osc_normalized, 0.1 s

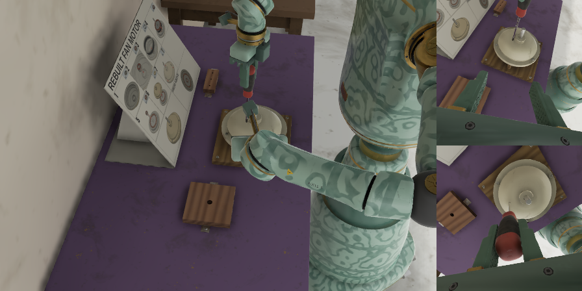R 411 30 263, 0 0 -100, -58 -82 -1, 26. L 415 242 258, 0 -76 -64, -100 0 1, 60. Base. Camera 529 1022 1090, -3 -68 -73, -100 4 0

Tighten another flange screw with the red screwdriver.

[-0.042, 0.007, 0.007, 0.000, -0.001, 0.337, 0.99, 0.000, 0.000, 0.000, 0.000, 0.000, 0.000, -0.09, 0.000, 0.000, 0.000]
